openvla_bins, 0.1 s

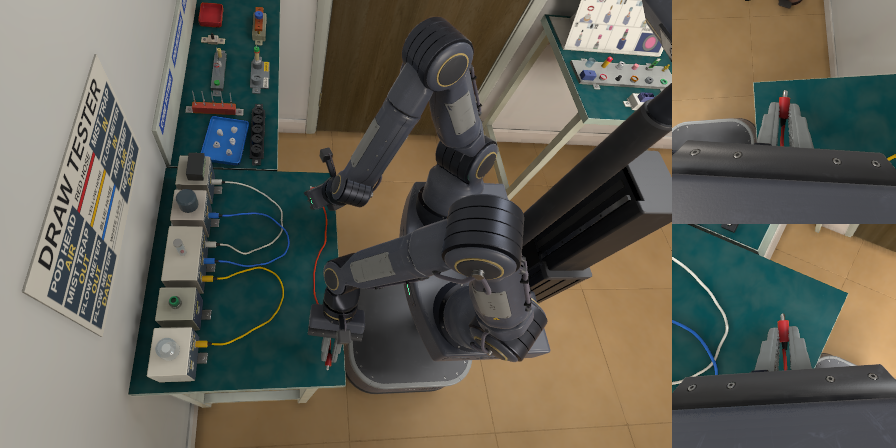R -51 -81 1083, -38 -3 92, 84 -42 34, 11. L -14 284 896, -15 85 50, -99 -14 -6, 11. Base. Camera 986, 13 -46 -88

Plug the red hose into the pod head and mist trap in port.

121 134 119 129 122 117 0 121 127 124 126 134 141 0 128 128 128
